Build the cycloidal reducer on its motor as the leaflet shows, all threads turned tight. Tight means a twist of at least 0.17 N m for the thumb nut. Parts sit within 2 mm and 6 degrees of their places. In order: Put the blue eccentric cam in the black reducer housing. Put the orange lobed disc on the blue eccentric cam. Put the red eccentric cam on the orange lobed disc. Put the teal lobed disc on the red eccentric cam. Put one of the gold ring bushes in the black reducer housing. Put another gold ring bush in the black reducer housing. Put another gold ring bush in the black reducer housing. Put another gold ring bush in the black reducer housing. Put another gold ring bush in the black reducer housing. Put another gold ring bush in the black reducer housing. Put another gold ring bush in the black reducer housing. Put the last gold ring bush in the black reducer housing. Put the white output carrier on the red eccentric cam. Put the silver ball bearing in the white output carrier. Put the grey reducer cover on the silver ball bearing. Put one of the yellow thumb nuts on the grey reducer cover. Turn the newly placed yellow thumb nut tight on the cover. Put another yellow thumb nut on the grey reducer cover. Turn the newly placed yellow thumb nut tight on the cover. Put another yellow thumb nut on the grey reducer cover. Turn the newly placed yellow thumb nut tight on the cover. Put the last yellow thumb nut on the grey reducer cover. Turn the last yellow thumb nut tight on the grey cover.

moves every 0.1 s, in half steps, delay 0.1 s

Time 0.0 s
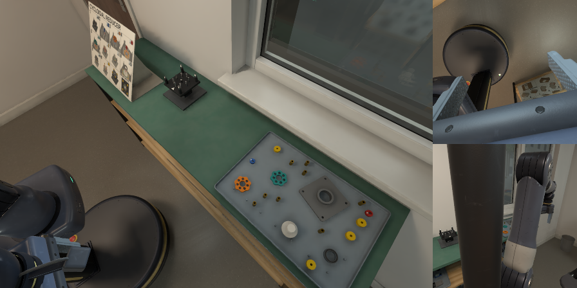C559 R430607241500600500558500418110e354530273

hold
R500494500
R500482500e500482500
R500466500e500464500
R500452500e500456500
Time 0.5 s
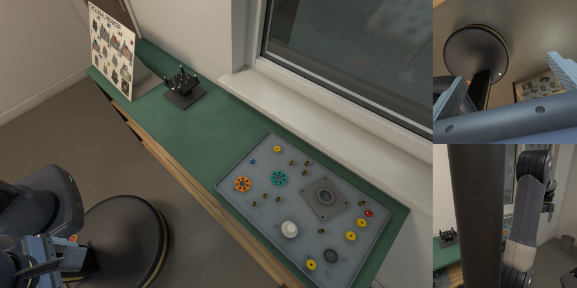C559 R430604241500600500558500418110e354529273

R499448502e497458501
R499452502e497458501
R498460499e500458500
R498460499e500458500
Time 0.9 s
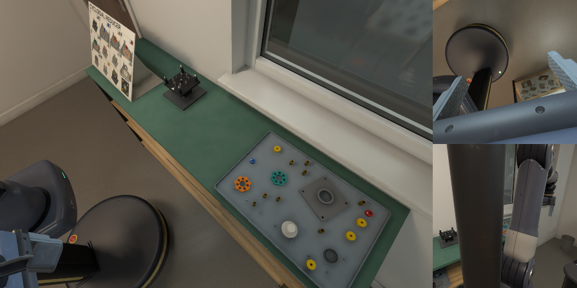C559 R430594241500600500558500418110e353519273

R500462500e500458500
R500472500e503462499
hold
hold
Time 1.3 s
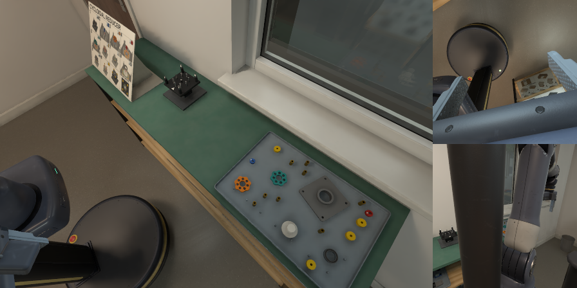C559 R430587241500600500558500418110e354510273

hold
hold
hold
hold
B503495501
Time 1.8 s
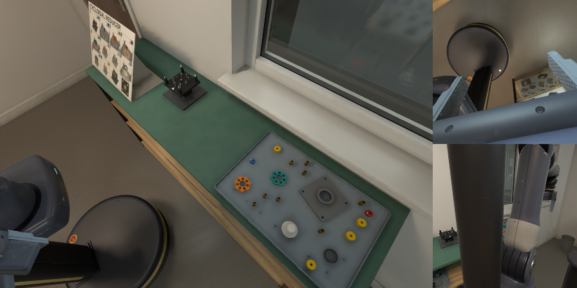C559 R430587241500600500558500418110e354510273

B509488504
B515479506
B520472508
B524465511
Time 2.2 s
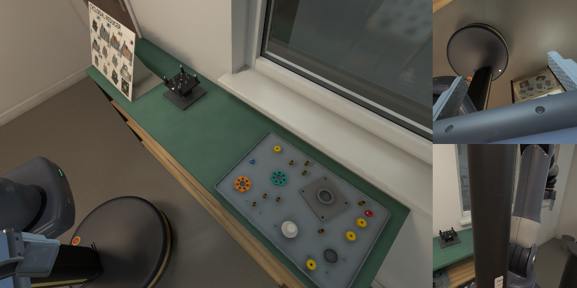C559 R438587240500600500559500419110e360510272

R502500501 B529458513
B533453514
B536450515
B537448516
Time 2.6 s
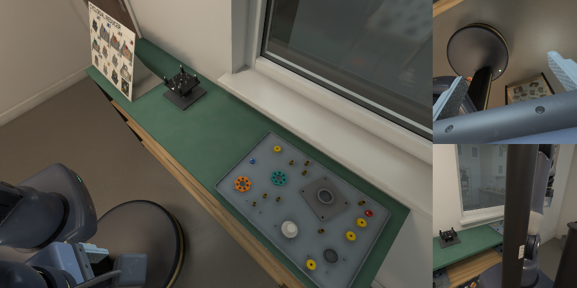C559 R461587237500600500562500422110e380510266

B539445516
B540444517
B539445517
B537448516
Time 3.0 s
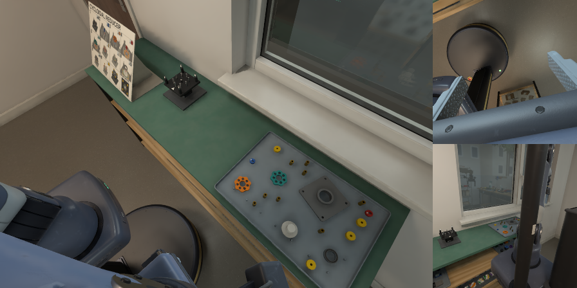C559 R491587235500600500566500425110e408510260

B535451515
B531455513
B528460512
B523467510
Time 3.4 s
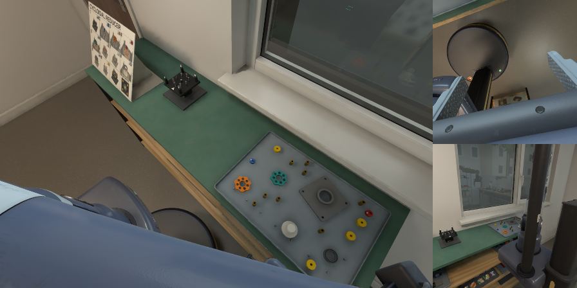C559 R517587234500600500569500428110e433510255

B518474508
B513482505
B507490503
hold
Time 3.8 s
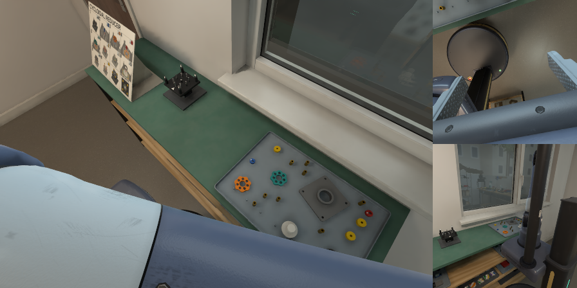C559 R529587234500600500571500429110e447510253

hold
hold
hold
R501504516
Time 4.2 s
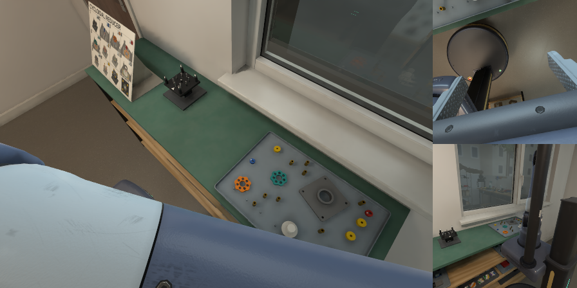C559 R529587234500600500571500429110e448510253

R503510534
R507518561
R508526583
R509530596
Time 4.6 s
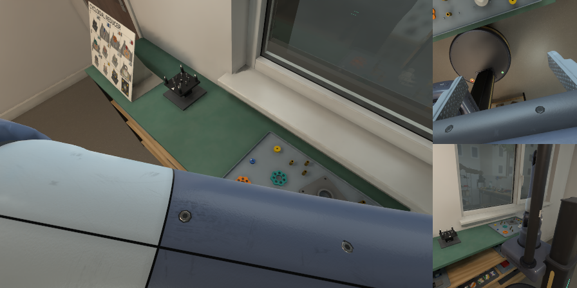C559 R530590244500600500571500429110e448510254

R509528593
R508524581
R507518561
R504512539
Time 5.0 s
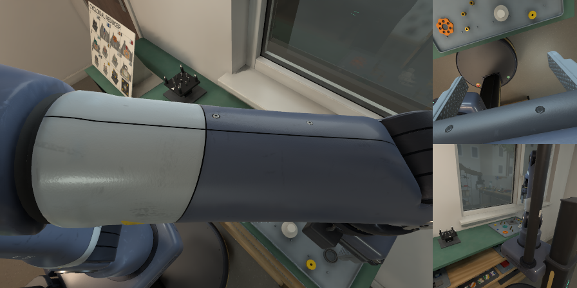C559 R532596262500600500571500429110e451511258

R501506523
R500502510
hold
hold
